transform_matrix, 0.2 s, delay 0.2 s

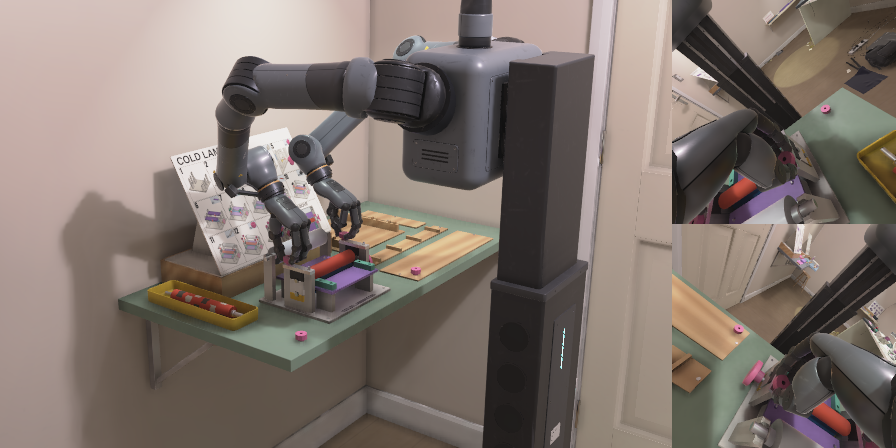R 446 -123 122, 0 0 -100, -100 0 0, 15, tips 17 31 122, 25 64 124, 6 62 123, -14 42 57. L 447 88 122, 0 0 -100, 100 1 0, 15, tips 18 -31 123, 25 -62 124, 6 -63 124, -14 -43 56. Base. Camera -739 1519 799, 56 -77 -31, -81 -59 0
right matrix: 0.001 -1.000 0.001 0.446 -1.000 -0.001 -0.005 -0.123 0.005 -0.001 -1.000 0.122; gripper: 0.015; thumb: 0.017 0.031 0.122; index: 0.025 0.064 0.124; middle: 0.006 0.062 0.123; ring: -0.014 0.042 0.057
left matrix: -0.007 1.000 0.001 0.447 1.000 0.007 -0.003 0.088 -0.003 0.001 -1.000 0.122; gripper: 0.015; thumb: 0.018 -0.031 0.123; index: 0.025 -0.062 0.124; middle: 0.006 -0.063 0.124; ring: -0.014 -0.043 0.056
base: 0.000 0.000 0.000

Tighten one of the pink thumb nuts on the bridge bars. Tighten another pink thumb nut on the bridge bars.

right matrix: -0.781 -0.625 0.001 0.442 -0.625 0.781 0.002 -0.123 -0.002 0.001 -1.000 0.123; gripper: 0.000; thumb: 0.021 0.060 0.110; index: 0.024 0.049 0.119; middle: 0.006 0.050 0.118; ring: -0.013 0.042 0.057
left matrix: 0.780 0.626 -0.004 0.443 0.626 -0.780 0.002 0.086 -0.002 -0.004 -1.000 0.122; gripper: 0.001; thumb: 0.019 -0.057 0.113; index: 0.024 -0.051 0.120; middle: 0.006 -0.051 0.119; ring: -0.013 -0.043 0.057
